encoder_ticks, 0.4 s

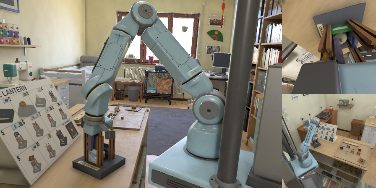R joints -14 38 46 125 -73 44 93, 355 304 83, 14 -1 -99, 1 -100 1, 12. Torso joints 564. Base. Camera -179 821 413, 54 -82 -19, -83 -56 4
1890,2480,2567,3473,1221,2552,3104,12,564,0,0,2048

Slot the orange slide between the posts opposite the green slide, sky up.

1903,2464,2585,3469,1247,2566,3073,13,564,0,0,2048
